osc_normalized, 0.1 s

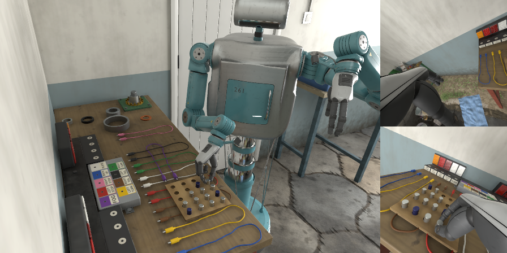R 458 -87 879, 26 22 -94, 70 -71 3, 3, tips 15 34 124, 16 59 125, 6 43 71. L 489 265 1215, 0 0 -100, -100 0 0, 96, tips 15 12 123, 21 -106 124, 4 -106 125. Base. Camera 1286 83 1578, -84 -25 -49, -30 95 3

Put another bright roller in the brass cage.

[0.000, 0.000, 0.031, 0.000, 0.000, 0.000, 1.00, 0.000, 0.000, 0.000, 0.000, 0.000, 0.000, 0.000, 0.000, 0.000, 0.000, 0.000, 0.000, 0.000, 0.000, 0.000, -1.00, 0.000, 0.000, 0.000, 0.000, 0.000, 0.000, 0.000, 0.000, 0.000, 0.000, 0.000, 0.000]
